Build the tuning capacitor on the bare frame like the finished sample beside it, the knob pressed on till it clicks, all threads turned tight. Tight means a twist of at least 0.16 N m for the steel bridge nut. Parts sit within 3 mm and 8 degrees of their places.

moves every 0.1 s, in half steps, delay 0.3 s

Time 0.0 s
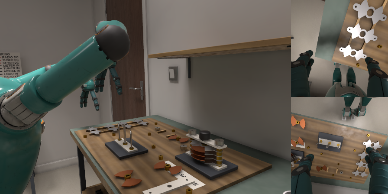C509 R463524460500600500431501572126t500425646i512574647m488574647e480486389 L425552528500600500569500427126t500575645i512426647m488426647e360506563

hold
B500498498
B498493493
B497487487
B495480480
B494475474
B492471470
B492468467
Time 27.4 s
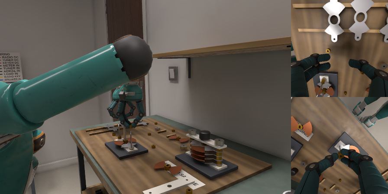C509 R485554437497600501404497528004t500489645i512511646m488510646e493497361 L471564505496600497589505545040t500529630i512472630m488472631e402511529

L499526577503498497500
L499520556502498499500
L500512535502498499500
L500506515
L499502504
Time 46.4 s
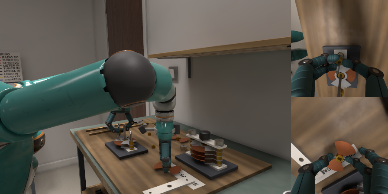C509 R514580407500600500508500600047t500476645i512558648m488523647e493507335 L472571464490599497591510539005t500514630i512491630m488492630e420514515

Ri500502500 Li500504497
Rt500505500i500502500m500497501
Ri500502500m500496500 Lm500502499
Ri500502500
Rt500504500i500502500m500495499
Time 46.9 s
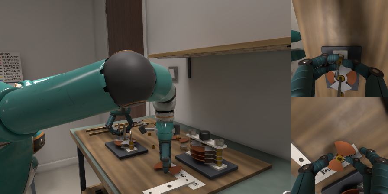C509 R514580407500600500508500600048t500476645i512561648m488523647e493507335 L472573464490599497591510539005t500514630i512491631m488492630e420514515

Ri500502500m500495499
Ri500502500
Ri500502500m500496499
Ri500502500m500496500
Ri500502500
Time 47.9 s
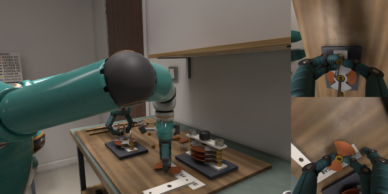C509 R514580407500600500508500600042t500482646i512567648m488515647e493507335 L472573464490599497591510539005t500514630i512491630m488492630e420513515

R500490500 L500502500t500499500i500501500m500501500
R499478502501498498500 Lt500501500i500499500m500499500
R495456505501492498500 L498490499t500502500i500498500m500498500
R488438513500484500500 L498476499t500504500i500496500m500496500
R475426528500474500500 L499452502t500505500i500495500m500495500
R463426543498464499500e497468532 L500432506500498500500t500511501i500487500m500486500
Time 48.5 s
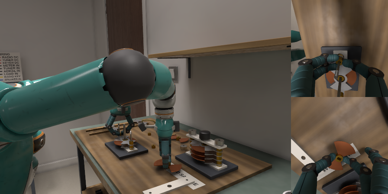C509 R514577407500600500507500600043t500482645i512571647m488515647e493506335 L472573464490599497591510539007t500515630i512490631m488491631e420514515

R454430553498456499500e498466543 L493430525t500512500i500484500m500484500
R448438560499452502500e500472550 L484444548502498499500t500509500i500487500
R443446567499452502500e501476556 L477468573501496496500
R441456568500452500500e499480562 L472494590501496496500
R438462572500450500500e498484566 L468514599501496496500t500500499
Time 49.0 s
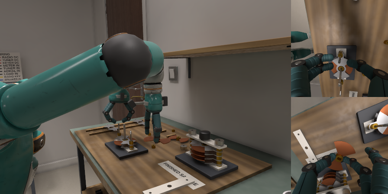C509 R505558417500600500476500597043t500482645i512572647m488515647e492499341 L470558467491600497591510540033t500527630i512477631m488477631e418508515

R436466571500448500500e495484569 L468526597504496495500
R435474575500448500500e493488575 L469534595504496495500
R437486574500452500500e491492576 L469540593501496496500
R444504565500456500500e492500566 L471542594501496496500
R457520550502464501500e493506554 L470542589503496497500
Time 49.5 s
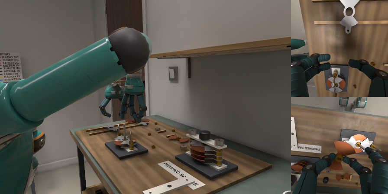C509 R488547436500600500434501575043t500482645i512572647m488515647e491493358 L463559492495600498590505544040t500529629i512472631m488472631e402507528

R475526530502478501500e499514531 L473540582503496497500
R490522514502490501500e502512513 L478536569503496497500
R497512503 L486526548
R501504498500498500500 L492516529501498498500
R501500498 L494506513
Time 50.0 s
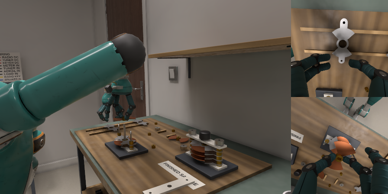C509 R476550449500600500414500551043t500482645i512572647m488515647e490494374 L455571516499600499588501547040t500529629i512472631m488472631e385512537

hold
hold
hold
hold
hold
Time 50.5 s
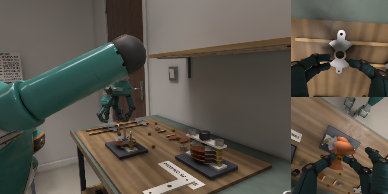C509 R476551449500600500413500550043t500482645i512572647m488515647e490495375 L453573522500600500588500548040t500529629i512472631m488472631e380514538

hold
R500506500506498500500 L502510501500502500500
R500512500511498499500 L504520501
R498516499508498500500 L502528501
R498518499 L502530501
R500526500 L499526502
R500534500 L500520500
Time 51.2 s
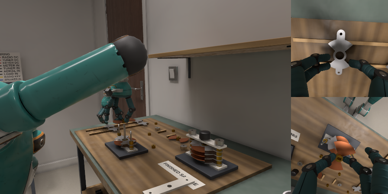C509 R476553449500600504413498549043t500482645i512572647m488515647e491495373 L454576522500600500588500547040t500529629i512472631m488472631e381515538

R500540500 L500514500
R500542500 L500508500
R500542500e504512499 L500504500
R501540498
R500528500
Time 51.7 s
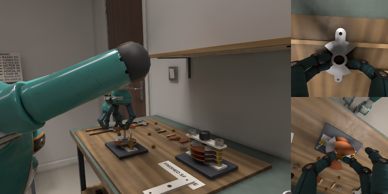C509 R476560449500600505412497548043t500483645i512572647m488515647e492499372 L454582522500600500588500547040t500529629i512472631m488472631e381517539

R500518500
hold
hold
hold
hold
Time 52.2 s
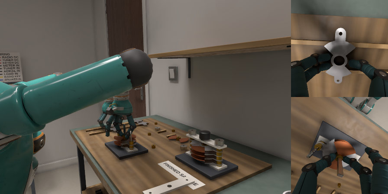C509 R476569449500600505412497548043t500483645i512572647m488515647e494503373 L454582522500600500588500547040t500529629i512472631m488472631e381517539

R500502500t500499500i500497499m500498499 Lt500495500i500504500m500504500
Ri500489499 Li500505500m500505500
R500492500i500489499 Lt500495500i500505500m500505500
R501478498i500488500 Li500505500m500505500
R501456498i500488500 Li500505500m500505500
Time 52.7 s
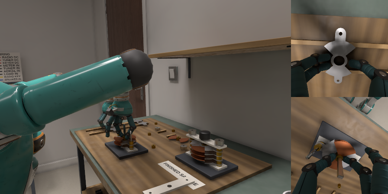C509 R476570449500600505412497548043t500482645i512571647m488515647e494503373 L454582522500600500588500547038t500528629i512473631m488473631e381517539

R500438500i500487500 Lt500503500i500501500m500501500
R504428499i500488500 Lt500500499i500501499m500501499
R512432495498502499500i500488500e488466490 L500500500t500499499i500501499m500501499
R534440483498508499500i500487500 L500490500t500496499i500504499m500503499
R557456468498512499500i500488500 L501478498
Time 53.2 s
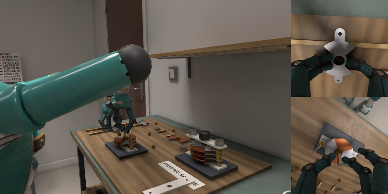C509 R476561449500600506412497548034t500482645i512552646m488513647e493500372 L454582522500600500588500547029t500525629i512478631m488479631e381517539

R574472459498514501500i500488500 L506462485t500496499i500504499m500504499
R584482453498514501500i500488500 L512448466i500504499
R588490452496514501500i500488500e505504462 L520442443t500494498i500505499m500504499
R588494452496516499500t500495500i500491500m500509500e503502468 L527444429502500499500i500505498m500505498
R590498453496516499500e504508472 L530450417t500493497
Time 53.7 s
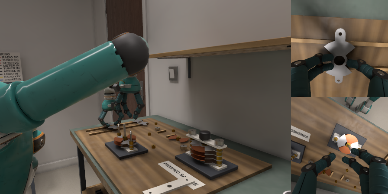C509 R487547443500600504416498555025t500482645i512535646m488513647e492495366 L454578521500600500588500547028t500525629i512479631m488480630e381516538

R587502452496514499500e504510478 L531456413e555476474
R579504458498512499500e503510482 L532460411e560476471
R564502466498510499500e503508488 L532460411e557478466
R546504476498508499500e504506495 L532464409499500498500e560480459
R527502485498506499500 L532470409
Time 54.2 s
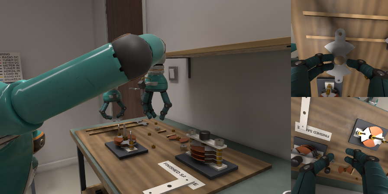C509 R511546430500600501425500566027t500477645i512523646m488521647e493497357 L461563501501600501588499547027t500524630i512480631m488480631e393510533

R512502493 L532474409
R504500499500500500500 L533476407
L533482405
L533488405
R498500499 L530500417
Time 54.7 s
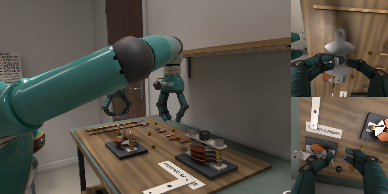C509 R522546424500600500430500571028t500477645i512522646m488522647e493498356 L470554476501600501588498547027t500524630i512480631m488480631e410504522

L526514432499500498500
L516520459
L505520481
L502514494
hold
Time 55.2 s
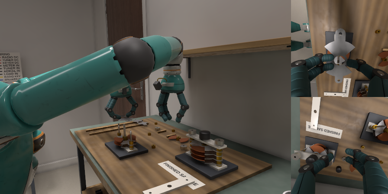C509 R522546424500600500429500571028t500477645i512522646m488522647e493498355 L478553453502600501588498548027t500524630i512480631m488480631e424503506

hold
hold
hold
hold
hold
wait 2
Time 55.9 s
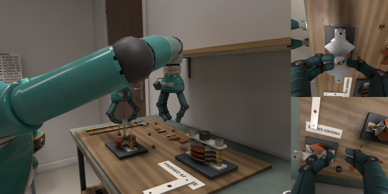C509 R522546424500600500429500571028t500477645i512522646m488522647e493498355 L479556451503600501588497547027t500524630i512480631m488480630e426504505

hold
Lt500493496i500505499m500504499
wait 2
L499512502504502499500
L499522502507504498500t500494497i500505498
L500522500t500495498i500504499m500503499
L501514498
L500512500
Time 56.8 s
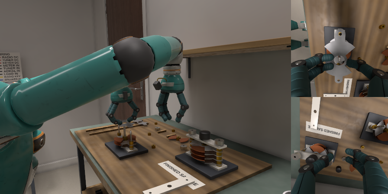C509 R522546424500600500429500571028t500477645i512522646m488522647e493498355 L479557451503600503588496547027t500524629i512479631m488480631e426505505

L500514500t500495497i500504498
L500520500
L500526500
L500532500
L500534500
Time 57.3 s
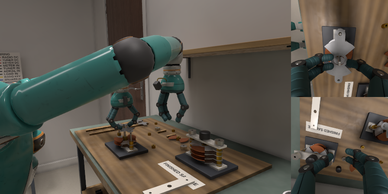C509 R522546424500600500429500571028t500477645i512522646m488522647e493498355 L479562451504600504589495546027t500524630i512479631m488480631e427507505

L500528500
L500518500
hold
L500502500
hold
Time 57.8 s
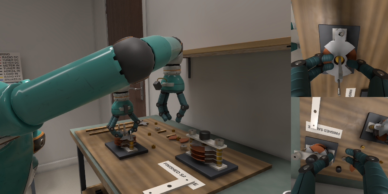C509 R522546424500600500429500571028t500477645i512522646m488522647e493498355 L479570451503600504589495546027t500524629i512479631m488480631e427511505

hold
R493500494500498500500 L500502500t500497499i500502499m500502499e498494501
R486500484500494500500 Lt500500501i500501500m500501500
R474498468500490500500 L500492500t500502500i500498500m500498500
R461496456500486500500e491490443 L500478500t500503499i500497500m500497500
R446500441500480500500e486492425 L500456500t500504499i500495500m500495500
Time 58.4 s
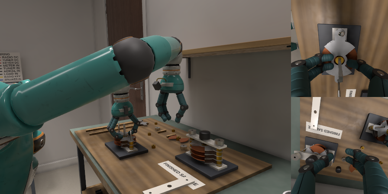C509 R521546424500600500428500570028t500477645i512522646m488522647e493499355 L479571451503600504589495546027t500524629i512479631m488480631e428511505

R440500433500476500500e481494420 L500438500i500495500m500494500
R445502438500480500500 L500432500t500501501m500496500
R452498449500482500500 L500432500
R467500463499488502500 L499450502t500499500i500500499
R481502478499492502500 L500470500
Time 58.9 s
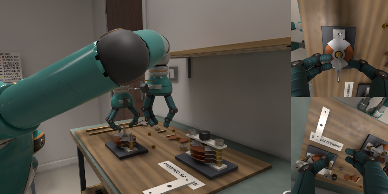C509 R509546409500600500418500557028t500477645i512522646m488522647e491497338 L479560451504600504589495546036t500528629i512475631m488475631e427506505

R492502491 L502486501
R499500498 L500496500
Lm500500499
L500500500
B501500500
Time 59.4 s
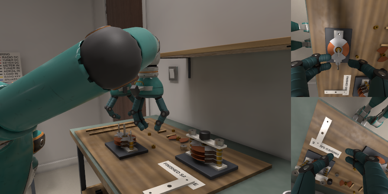C509 R502546402500600500413500550028t500477645i512522646m488522647e487498329 L479550451504600504589495546036t500527629i512474630m488474631e426501503

B509497500
B522492500
R506502502 B537487500
B547484500
B551482500
B547483500
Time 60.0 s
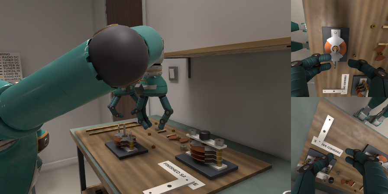C509 R508546403501600500413500550028t500477645i512522646m488522647e492498329 L484550452504600504589495546036t500527629i512474630m488474630e430500504

B538487500
B523492500
hold
hold
hold
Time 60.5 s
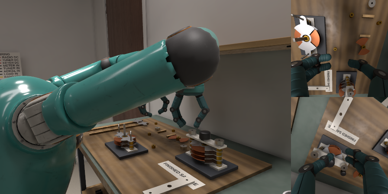C509 R535546407500600500413500550028t500477645i512522646m488522647e517498333 L511551456503600504589496546036t500527629i512474630m488474630e455501508

hold
hold
hold
hold
R493504509 L497502510500498500500t500498500i500501500m500501500
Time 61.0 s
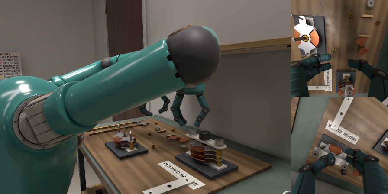C509 R534546407500600500413500550028t500477645i512522646m488522647e519498334 L511550456504600504589495546036t500527629i512474630m488474630e457501508

R488512520500502500500 L497508524500496500500
R476524539 L493518546499490502500t500497499i500503499m500503499
R465532557500504500500 L488524565497486503500t500501500i500501500m500501500
R457540571500506500500 L479530581497482503500t500498500i500502500m500502500
R453544578500506500500e518500569 L474534590498480501500t500501500i500500501m500500501
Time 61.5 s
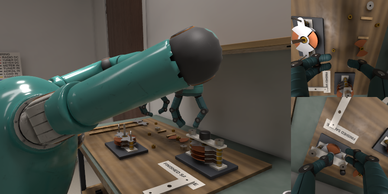C509 R533548410500600500414500551028t500477645i512522646m488522647e520498335 L510551459503600504588495548034t500526629i512475630m488474630e456501510

R450546581500506500500e515500579 L474536592499480502500t500498500i500502500m500502500
R448546581500506500500e513506587 L473536594499480504500t500499500i500501500m500501500
R450548581500506500500e511514586 L473536594497478503500t500500501i500500501
R450546581502506501500e504512587 L477536595497478503500i500499500
R454542574502506501500 L487534598497480503500
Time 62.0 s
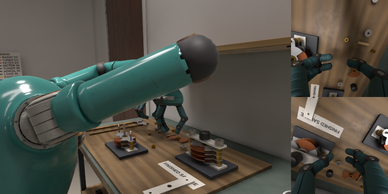C509 R520559430500600499416501555028t500477645i512522646m488522647e525499352 L504560482500600502578499562031t500525629i512477630m488476630e445506525

R462536562 L501532600498480501500
R473524542502502501500 L516528596498478501500
R484514527502502501500 L529524596497478503500
R492506512 L538520592497480503500
L545518590498480501500
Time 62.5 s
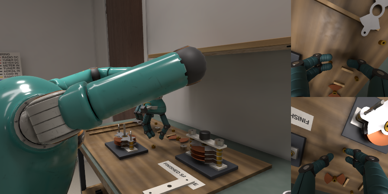C509 R508570449500600500419500559028t500477645i512522646m488522647e526502375 L501570509498600498564503577031t500525630i512476631m488477630e432512535

R501500498500500500500 L542514579498482499500
L537512569500484500500
L528506549500488500500
R500500500 L517502530500494500500
L508500515
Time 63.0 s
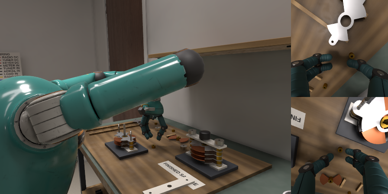C509 R506572452500600500420500559028t500477645i512522646m488522647e526503379 L512574533497600494549507587031t500525630i512476630m488477630e437518533

L503500503500498500500
hold
hold
hold
hold
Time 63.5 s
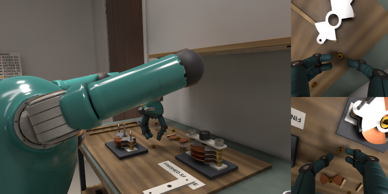C509 R506572452500600500420500559028t500477645i512522646m488522647e526503379 L515575539497600493544507589031t500525630i512476630m488477630e443519530

hold
hold
hold
R501500498
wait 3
R498522499t500505500i500495500m500495500
R499542498
R499542498m500495500e502514507
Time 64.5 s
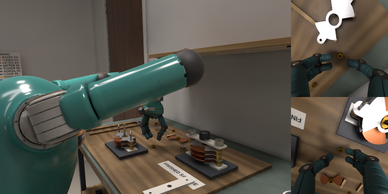C509 R507572451500600500420500559028t500477645i512522646m488522647e526503379 L515575538497600494544507589031t500525630i512476630m488477630e443519530

R500530500t500505500i500495500m500495500
R500518500t500504500i500495500m500495500
R500510500t500504500m500495500
Rt500504500i500495500m500495500
Rt500504500i500495500m500495500
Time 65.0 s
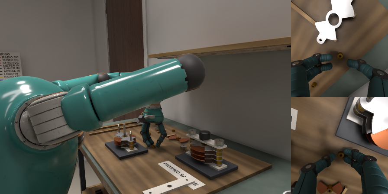C509 R506580451500600500420500559018t500482645i512517646m488517647e526507379 L515575538497600494544507589031t500525630i512476630m488477630e443520530

Rt500505500i500495500m500495500
Rt500505500i500495500m500494500
Rt500502499i500499499m500499499
Rt500505497i500498498m500497498
Rt500509496i500496498m500495497
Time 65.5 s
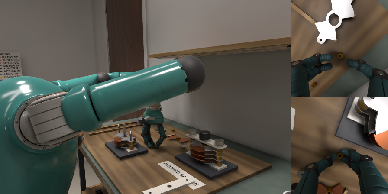C509 R506581451500600500420500559008t500486646i512511647m488511647e527507379 L515575538497600494544507589031t500525630i512476630m488477630e443519530

Rt500510496i500494498m500494497
hold
Rt500508497m500494498
hold
hold
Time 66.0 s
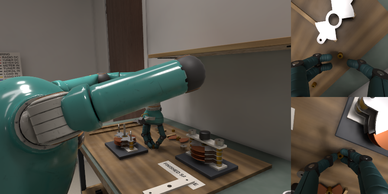C509 R506581451500600500420500559005t500488645i512510646m488509646e527507380 L515575538497600494544507589031t500525630i512476630m488477630e443520530

R500490500
R498476499
R497450497500498500500
R490432493499492502500
R477418485499484502500
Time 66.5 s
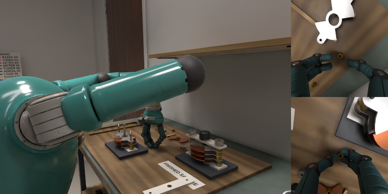C509 R506580451500600500419500559004t500488645i512510646m488510647e526507379 L515575538497600494544507589031t500525630i512476630m488477630e443519530

R462414474501478502500e488454478
R448418464502474501500e485450471
R437434459501472502500
R433462456499472502500
R441482460499476502500
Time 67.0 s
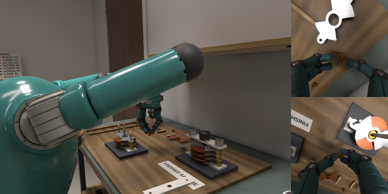C509 R501562448499600500414499551004t500488645i512510646m488510647e524498375 L515575539497600493544507589031t500525630i512476630m488477630e443519530

R460502474499484502500
R479512488499490502500
R493512496
hold
hold
